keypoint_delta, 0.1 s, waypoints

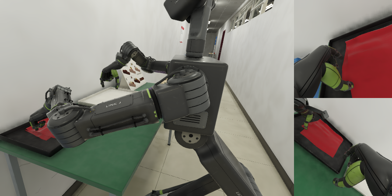R -191 231 826, -1 100 0, -98 -1 21, 43, tips 16 7 125, 15 86 126, 6 43 74, -10 40 66, -21 39 60. L -458 409 649, -3 99 11, 100 3 1, 50, tips 15 -2 124, 15 -90 126, 6 -44 75, -10 -40 66, -21 -39 60. Base. Camera 1235, 2 33 94, 100 -6 0

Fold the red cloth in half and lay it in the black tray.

R500500499495500501504500499t500500500m500500500r500500500l500500500 L510511495513498499504503494t500499500i500500500m499500500r500500500l500500499 B500500500
